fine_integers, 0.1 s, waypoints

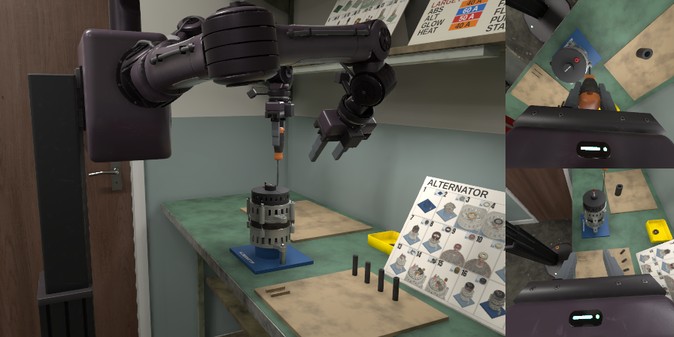R 427 -276 366, 1 71 -71, 100 -1 0, 50. L 513 112 352, 0 0 -100, 74 68 0, 32. Base. Camera -93 -1051 494, 40 90 -17, 91 -41 0
42713,-27585,36555,-17673,-17546,-7333,4979,51256,11156,35225,-12615,-28730,-48,3187,0,0,0

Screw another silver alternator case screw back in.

42700,-27587,36561,-17703,-17572,-7287,4979,51302,11111,34113,-12696,-28696,-42,2316,49,62,2
